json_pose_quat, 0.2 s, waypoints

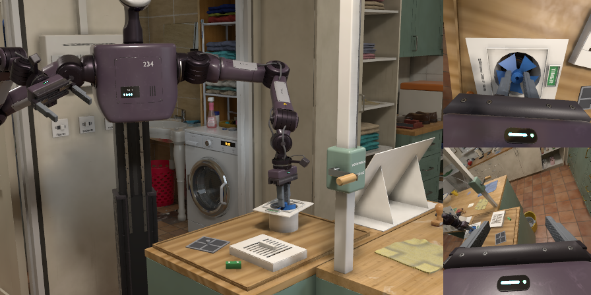R 441 -248 472, 66 58 -48, 50 -81 -30, 110. L 386 434 99, 7 2 -100, 50 -86 2, 22. Base. Camera 1983 -324 648, -93 31 -20, 32 95 -2
{"right": {"position": [0.441, -0.248, 0.472], "rotation": [0.260, -0.845, -0.160, -0.440], "gripper": 0.110}, "left": {"position": [0.386, 0.434, 0.099], "rotation": [0.001, -0.965, -0.261, -0.038], "gripper": 0.022}, "base": [0.000, 0.000, 0.000]}

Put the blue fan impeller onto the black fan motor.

{"left": {"position": [0.386, 0.434, 0.094], "gripper": 0.000}}
